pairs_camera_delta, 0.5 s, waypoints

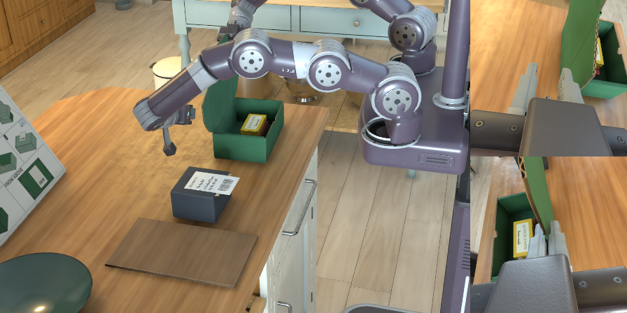R -17 -256 1981, -20 87 -44, -96 -7 28, 6. L -130 -112 1799, 27 -7 96, 96 9 -27, 30. Base. Camera 983, -5 -86 -51

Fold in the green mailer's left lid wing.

R: position x=+1 y=+0 z=+0 rotation rx=+0.4 ry=-0.1 rz=+0.2 grip=-6 | L: position x=+2 y=-3 z=+2 rotation rx=+0.8 ry=+0.2 rz=-0.5 grip=+1 | base forward=+0 left=+0 turn_left=+0.0
